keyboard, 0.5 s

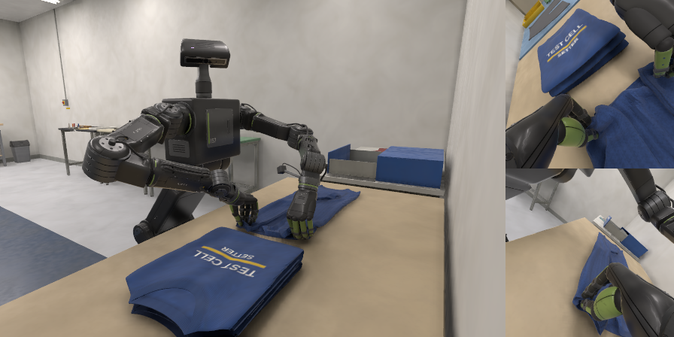R -34 379 933, 11 97 19, 53 -22 82, 0, tips 15 35 125, 21 48 125, 8 49 127, -13 47 122, -28 49 109. L 139 381 832, 12 97 19, 53 -22 82, 1, tips 15 -36 126, 21 -52 126, 3 -52 126, -13 -47 122, -27 -49 109. Base. Camera 1202, 0 21 98, 100 0 0

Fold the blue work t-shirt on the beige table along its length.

R> d3 r23 w6 k3 j2 L> d3 r22 w5 k3 j2 x1
